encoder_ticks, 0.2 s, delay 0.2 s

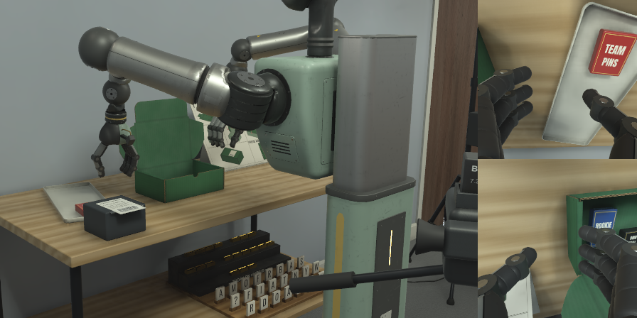R joints 120 34 -121 95 -64 28 63, 574 -170 904, 1 18 -98, 0 98 18, 48, tips 0 -33 145, 23 32 147, 0 32 147, -23 32 147. L joints 114 37 -118 94 -71 13 47, 600 244 870, 12 -1 -99, 13 99 1, 58, tips 0 39 145, 23 -37 146, 0 -37 147, -23 -36 146. Torso joints 611. Base. Camera -892 1175 1302, 70 -68 -22, -69 -72 1
3412,2432,668,3133,1324,2363,2764,48,0,-33,145,23,32,147,0,32,147,-23,32,147,3348,2474,703,3115,1236,2191,2588,58,0,39,145,23,-37,146,0,-37,147,-23,-36,146,611,0,0,2048

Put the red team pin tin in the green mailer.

3412,2432,668,3133,1324,2362,2763,48,0,-34,145,23,32,147,0,32,147,-23,33,147,3366,2538,653,3054,1192,2250,2413,58,0,38,145,23,-38,146,0,-37,147,-23,-36,146,612,0,0,2048
